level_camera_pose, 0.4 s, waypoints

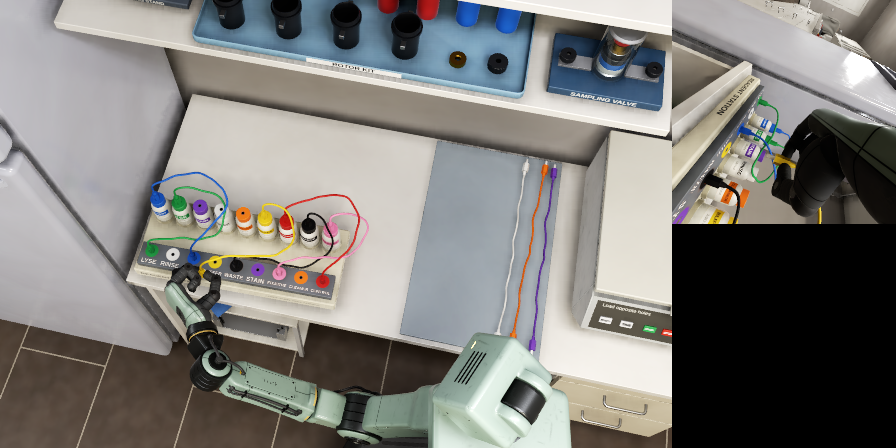R -326 1614 618, 33 25 91, -93 -9 36, 0, tips 22 42 127, 25 67 130, 8 54 75, -14 52 67. Base. Camera 2530, -2 91 41, 100 2 0
R419903404533525591407491536000t500500500i500500500m500500500r500500500 B500500500

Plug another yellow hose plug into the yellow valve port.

R418903410532524592407491535000t504523488i505476483r500499500
